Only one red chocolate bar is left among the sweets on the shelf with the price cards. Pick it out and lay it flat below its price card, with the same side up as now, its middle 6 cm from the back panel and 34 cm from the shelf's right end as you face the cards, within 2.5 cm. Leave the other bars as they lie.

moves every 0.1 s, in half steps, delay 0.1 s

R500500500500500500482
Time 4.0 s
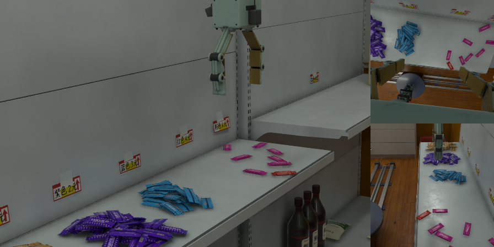C513 R533568648500600500558500582176e570391585

R512510509500496500500
R530526520500488500464
R549546533500480500500
R563562541500474500470
R568570544500470500500
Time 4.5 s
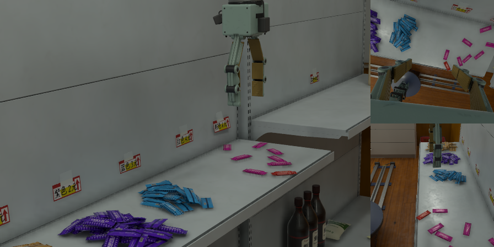C513 R541575653500600500548500587136e572394590

R571576545500468500470
R567576543503468500500
R564580542504468499471
R557586537503470498500
R552592533503470498471
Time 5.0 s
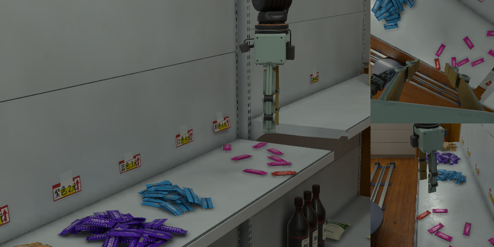C513 R559596664499600499521501598084e579407609

R541590525504468499500
R529582516503468500472
R514566509503472498500
R508548507503478498500
R501526502504486499500
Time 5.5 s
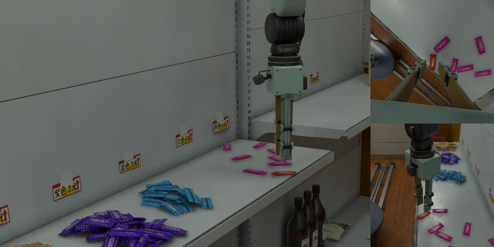C513 R567617669500600499494501600044e581423625

hold
hold
hold
R500502500
R500516500
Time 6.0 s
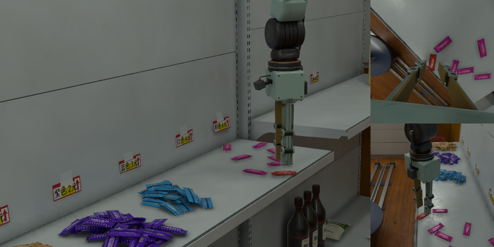C513 R567619669500600501489499599044e580425626

R501530502
R501536502
R501530502
R500524500500500500500
R500516500
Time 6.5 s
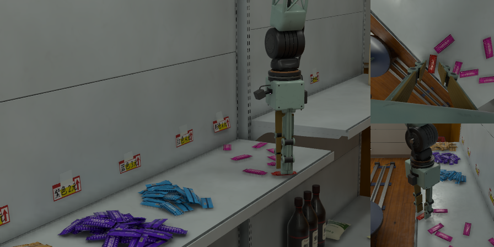C513 R567626669500600500490500599044e579430630

R500508500
R500504500
R500504500
hold
R500500500500500500478
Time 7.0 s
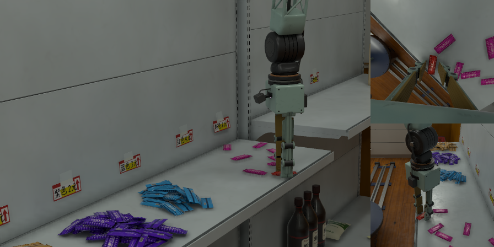C513 R567628669500600500490500599044e579432631

hold
hold
hold
hold
hold
R500494500
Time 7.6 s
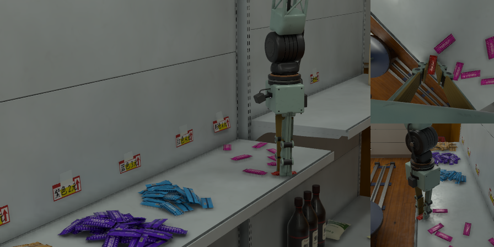C513 R567628669500600500490500599025e579432631

R500484500
R500470500
R500462500
R500466500
hold
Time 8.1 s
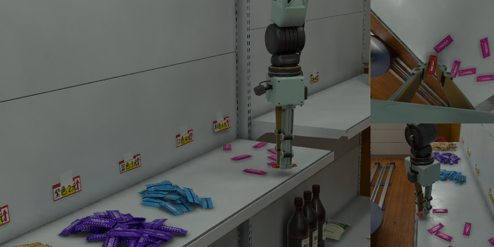C513 R567622669500600501490499599025e580428628

R500498500
hold
hold
R478496511500506500500
R452492523500516500500
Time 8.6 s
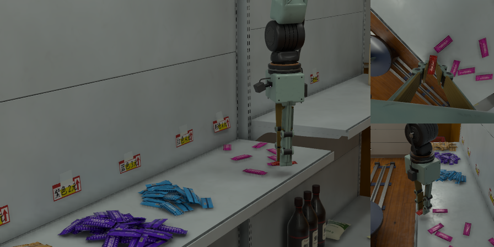C513 R567621669500600500490500599025e580426627

R428490534499524498500
R413492540500528500500
R405492543501530502500
R403494544502530503500
R405496543504530505500
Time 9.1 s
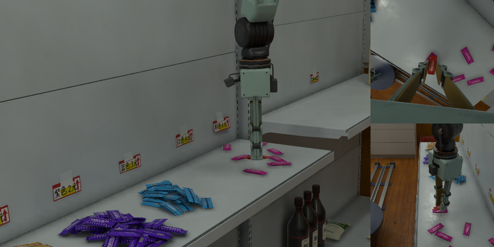C513 R546618680501600499514501599025e569430626

R405500543505530506500
R403502544506530508500
R403504544507532510500
R407512542506532511500
R416524538504530509500
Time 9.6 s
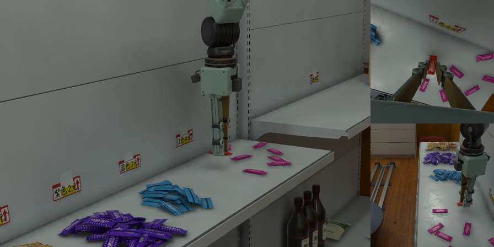C513 R521618691498600501542500591025e557439626

R437534529503524508500
R457542519505518506500
R480538510504510505500
R495526504
R503512500
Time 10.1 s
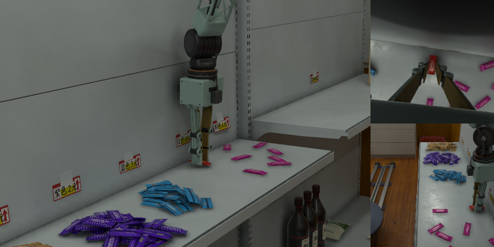C513 R509627697495600503556500583025e549450629

R502506499
hold
hold
R500500500500500500512
hold
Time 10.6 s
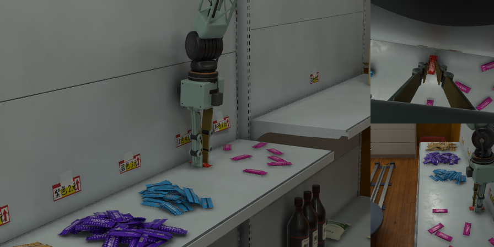C513 R509628697495600504556500583025e549451630

hold
hold
hold
hold
R502486499
R503458498
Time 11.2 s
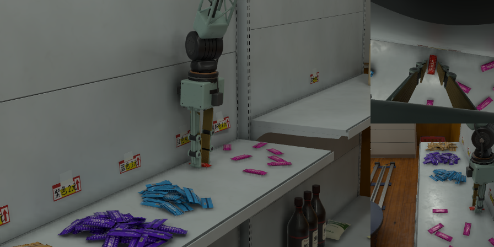C513 R509628697495600504556500583038e549451630

R512426493500500500540
R522404486500500500540
R535406477498500501540
R543420471497500500540
R542444473497500500540
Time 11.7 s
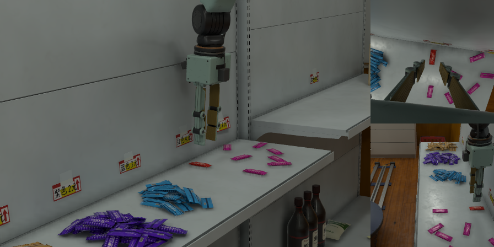C513 R514607693493600505556499583061e555435623

R532464479496500498540
R519482486496500498540
R508494494498500497540
R503498498499500498540
R500502500499500498540
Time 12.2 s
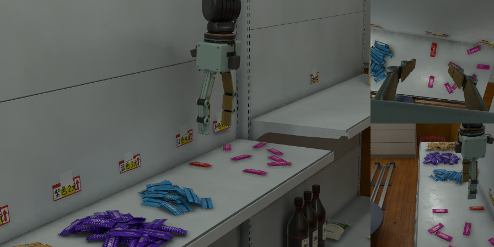C513 R520600689494600504556500583124e560425618

R500502500499500498540
R498500501500500500531
hold
hold
hold
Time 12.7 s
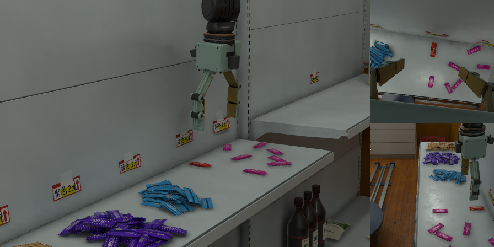C513 R520600690494600504556500583176e560426618

hold
hold
hold
hold
hold
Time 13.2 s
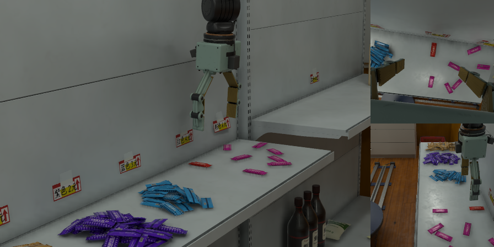C513 R520600690494600504556500583176e560426618

hold
hold
hold
hold
hold
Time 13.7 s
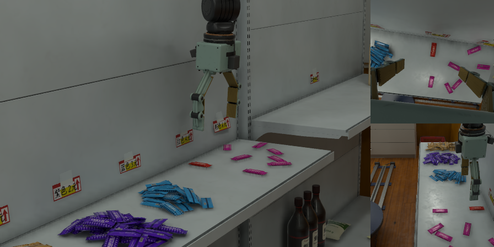C513 R520600690494600504556500583176e560426618

done
